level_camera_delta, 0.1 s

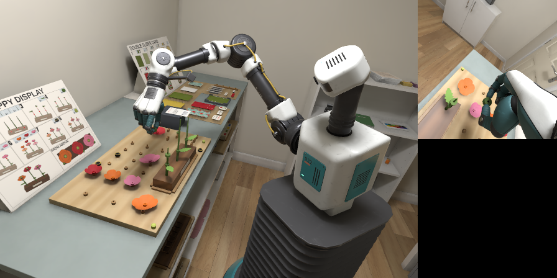R -132 395 717, 1 100 -2, -22 -2 -98, 6, tips 17 32 106, 18 61 108, 7 44 66, -10 41 59, -22 41 54. Base. Camera 618, 6 49 87, 99 -11 0

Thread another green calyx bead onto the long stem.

R500501500500500500498t500501498i501496498m500500500r500500500l500500500 B474474489
